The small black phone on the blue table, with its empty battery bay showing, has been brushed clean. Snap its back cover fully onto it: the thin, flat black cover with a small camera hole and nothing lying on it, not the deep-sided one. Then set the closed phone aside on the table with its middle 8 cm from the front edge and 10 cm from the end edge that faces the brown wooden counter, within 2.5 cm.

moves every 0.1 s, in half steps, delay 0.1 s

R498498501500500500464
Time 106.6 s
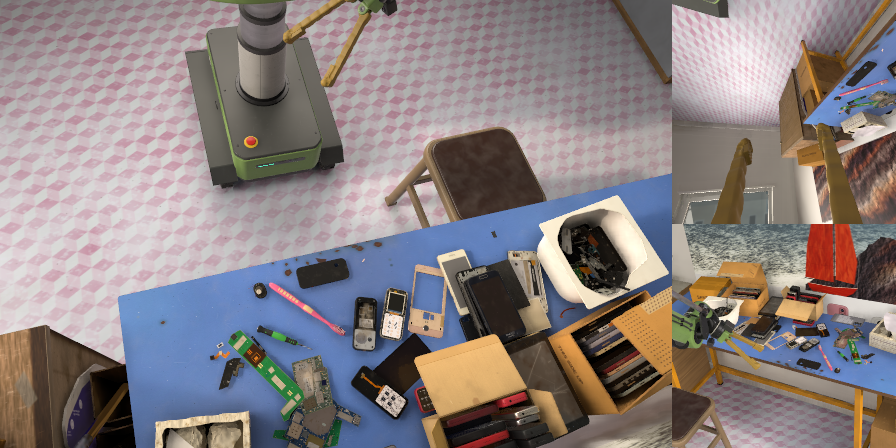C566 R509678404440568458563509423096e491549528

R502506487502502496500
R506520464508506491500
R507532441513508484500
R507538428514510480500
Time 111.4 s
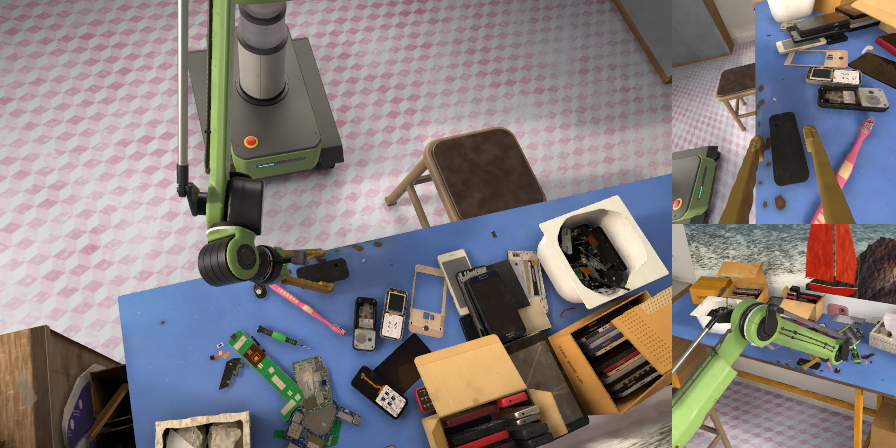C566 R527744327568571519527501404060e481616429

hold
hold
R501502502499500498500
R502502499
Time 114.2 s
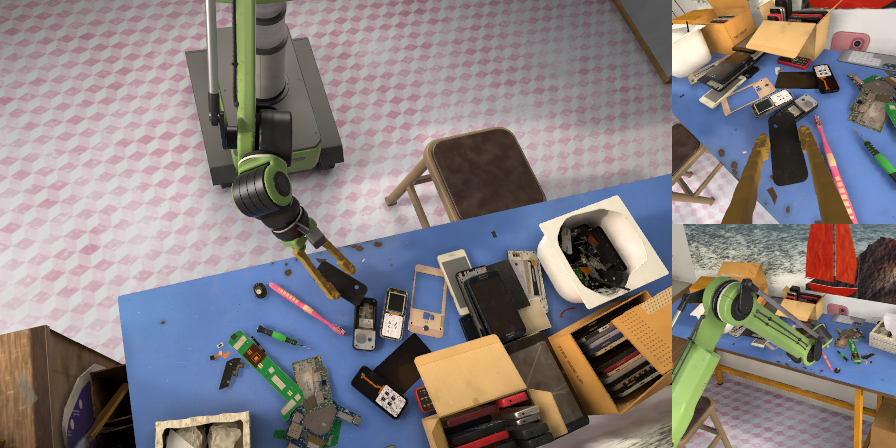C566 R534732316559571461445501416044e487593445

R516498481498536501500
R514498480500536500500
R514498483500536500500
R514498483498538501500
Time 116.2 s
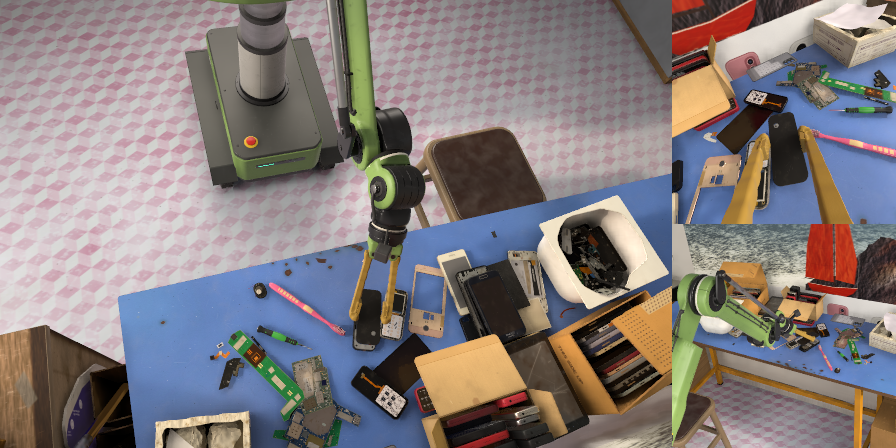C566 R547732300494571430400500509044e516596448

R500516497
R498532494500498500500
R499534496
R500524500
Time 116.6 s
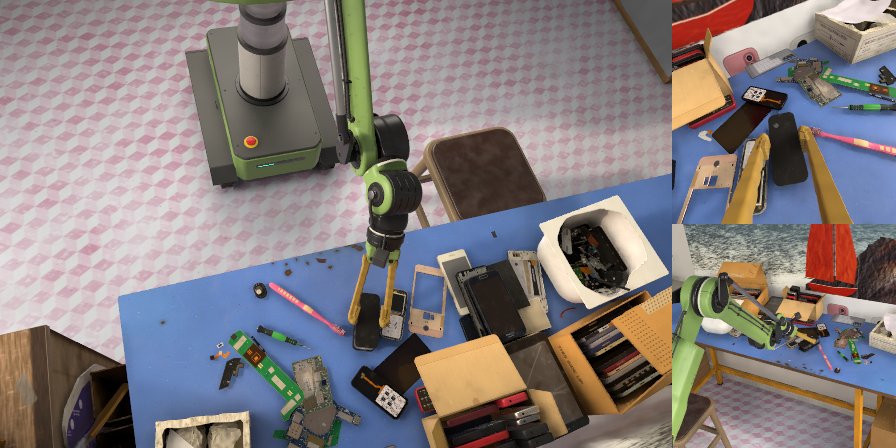C566 R547737299494571430400500508044e516598446

R500512500
hold
hold
hold
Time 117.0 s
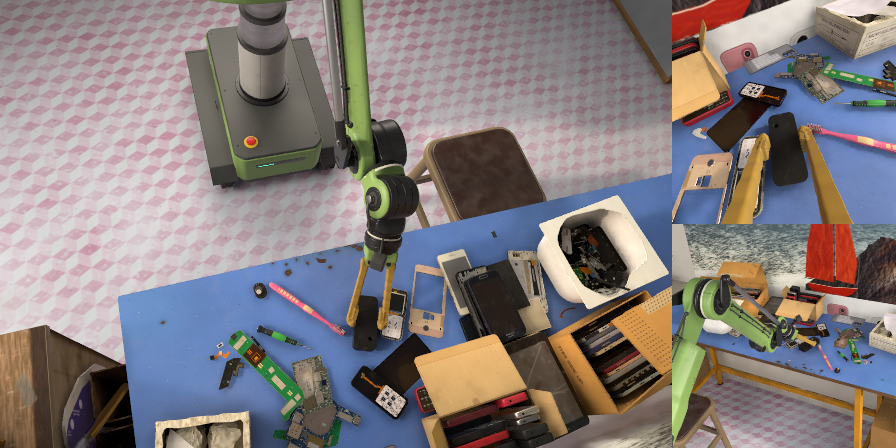C566 R547740299494571430400500508044e516601444

hold
hold
hold
R500496500
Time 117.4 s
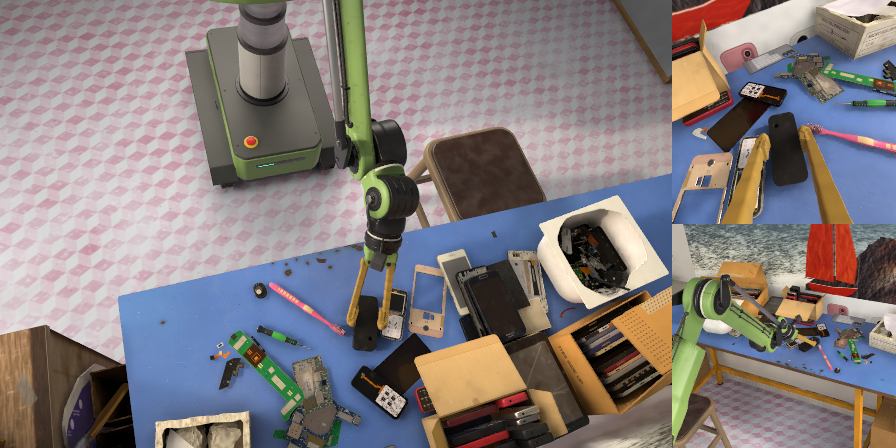C566 R547740299494571430400500508044e516601444

hold
hold
hold
R500500500
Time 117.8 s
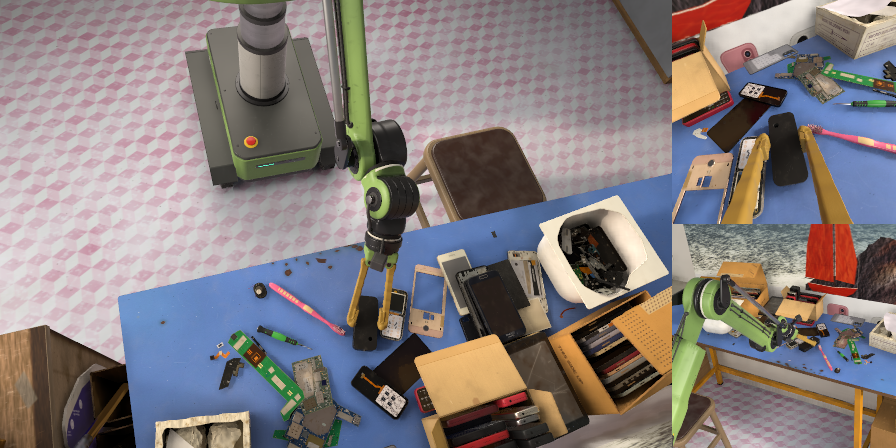C566 R547740298494571430400500508044e516601444

R500502500
R501502502
R500500503
R498502501
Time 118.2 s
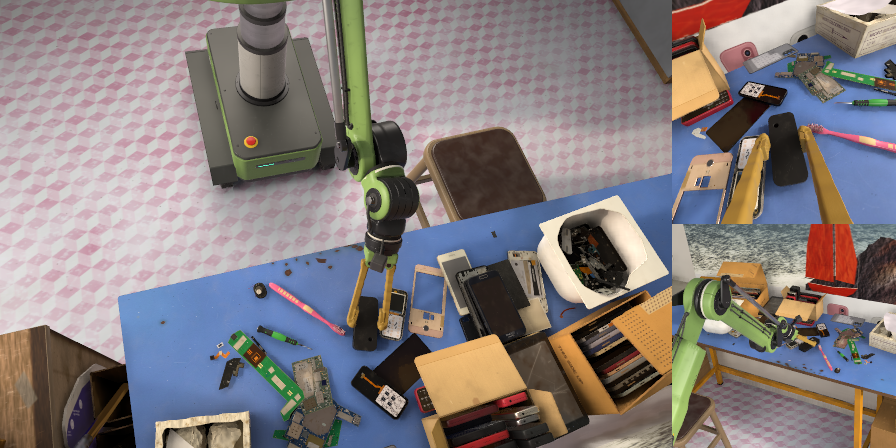C566 R547741298494571430400500508044e517601444

R498502501
R500500500
hold
hold
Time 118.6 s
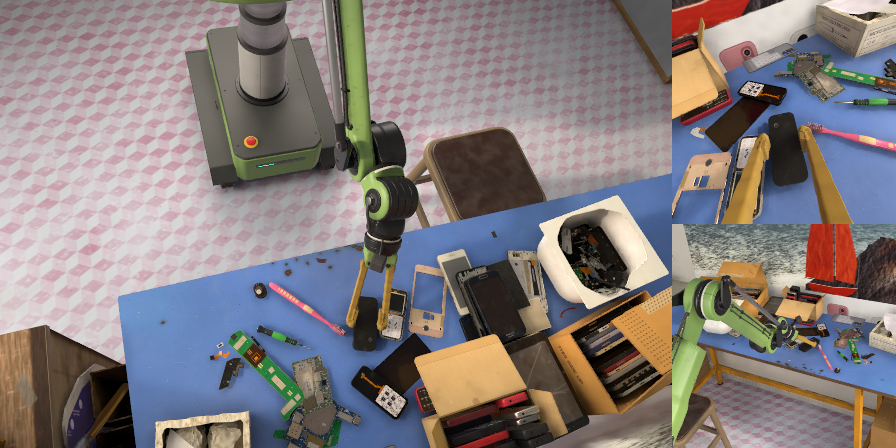C566 R547741298494571430400500508044e517602443

hold
R501502502
R501506502
R500510500
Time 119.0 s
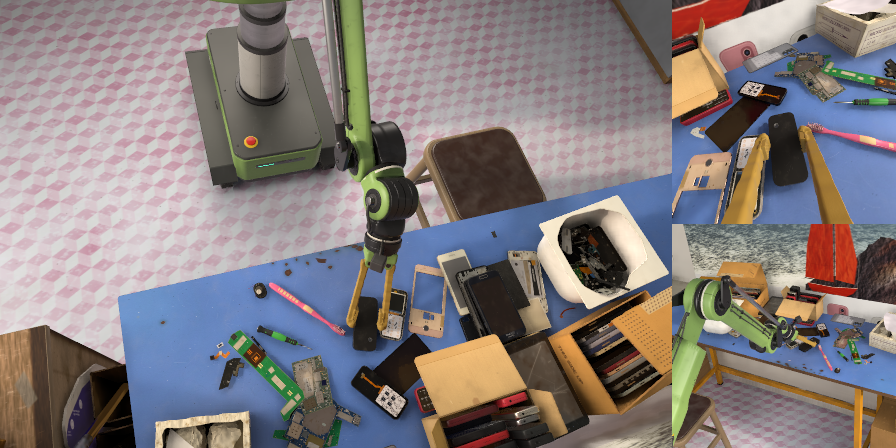C566 R547741298494571430400500508044e517602443

R500512500
R500514500
R500516500
hold
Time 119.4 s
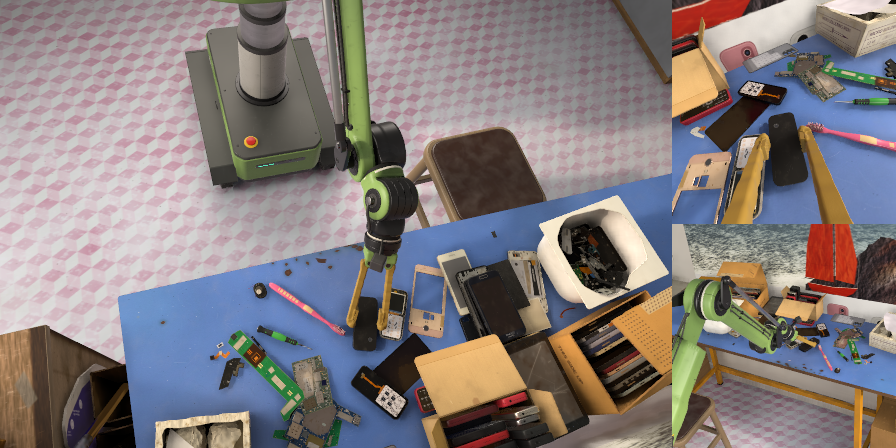C566 R547741298494570429400500508044e517602443

hold
hold
hold
R500510500
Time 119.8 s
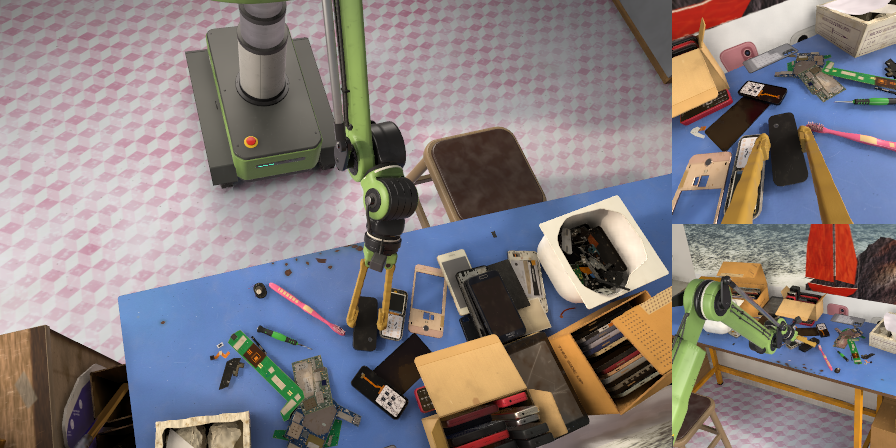C566 R547741298494570429400500508044e517602443

R500504500
R500496500
R500490500
R498484501
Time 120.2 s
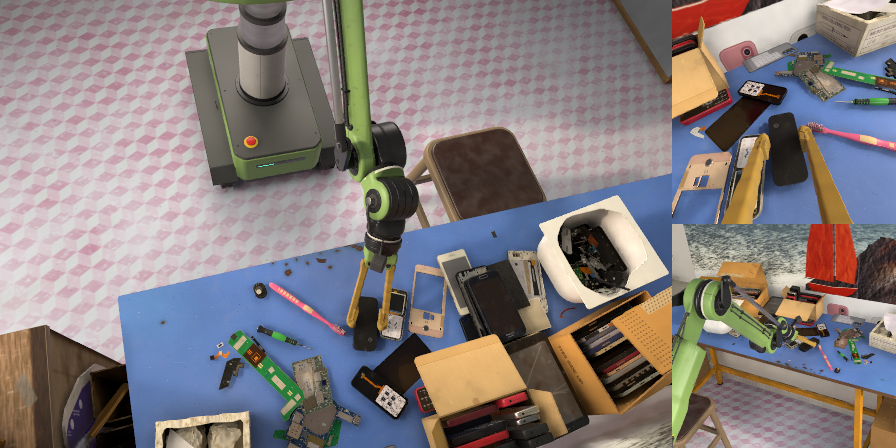C566 R547741298494571430400500508044e517602443

R498480501
R500482500
R500486503
hold
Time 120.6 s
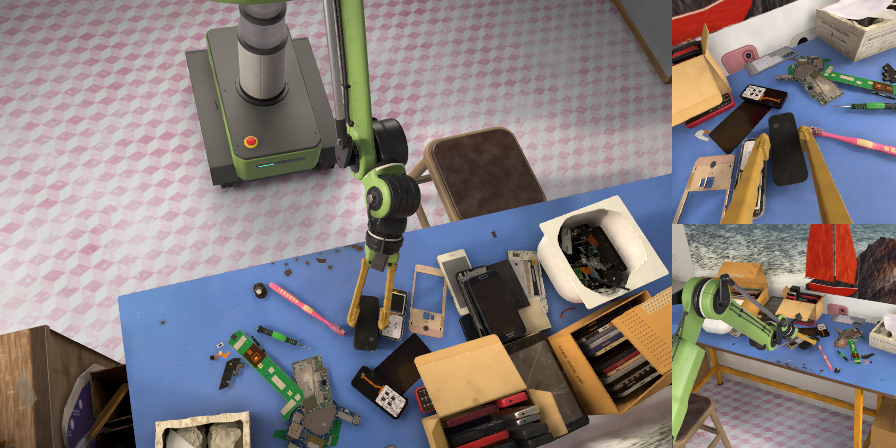C566 R547738298494571430400500508044e516600444

hold
R500496500
hold
hold
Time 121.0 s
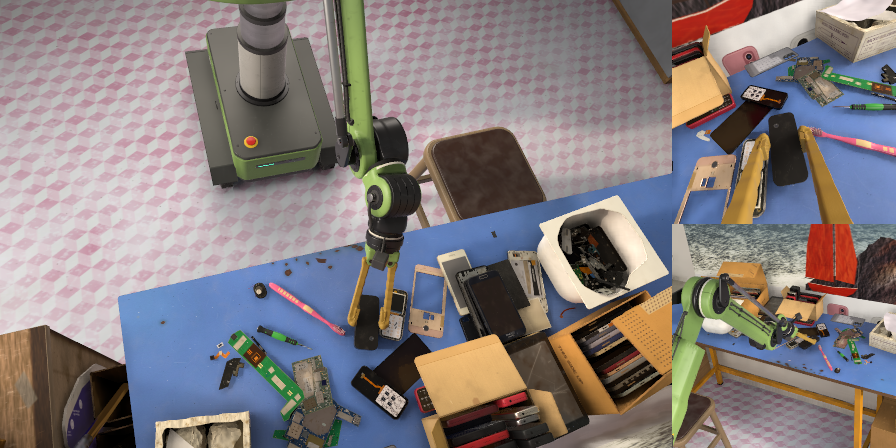C566 R547737298494571430400500508044e516599445

R491474502
R479452503
R450454503
R423470500
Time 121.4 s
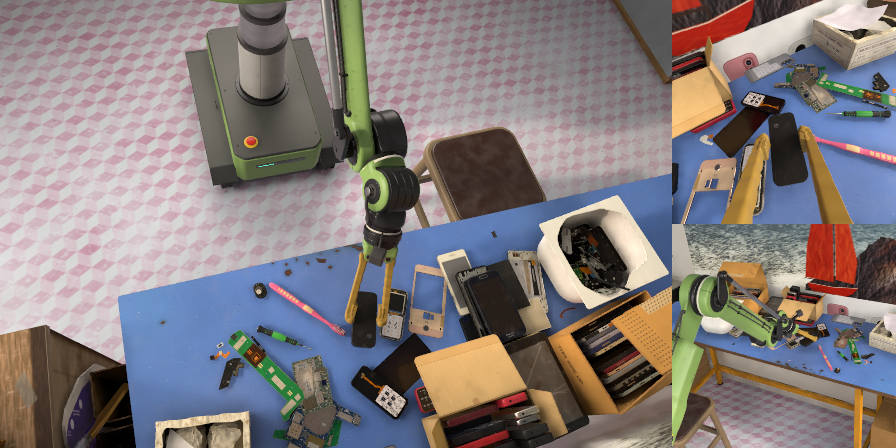C566 R544731299494571430400500508044e514596447

R403484501
R395494503500502500500
R391500502
R391500502
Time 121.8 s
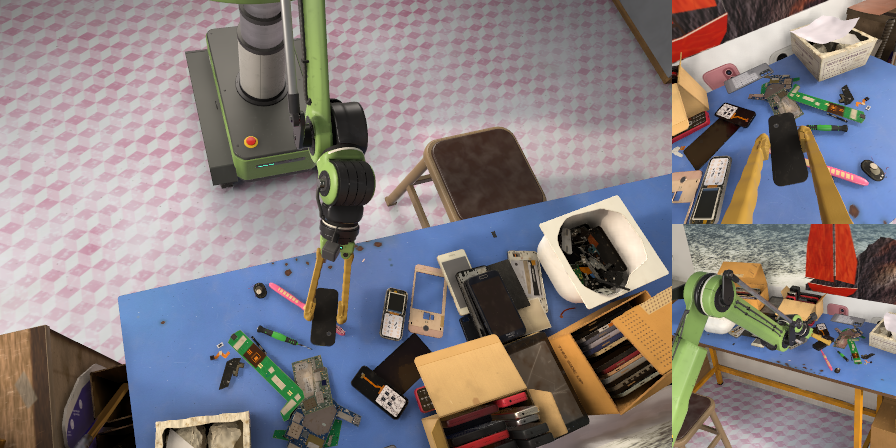C566 R522729298495571430400501509044e504591448

R391498502500502503500
R391498502
R393498502500502500500
R392498503500502500500
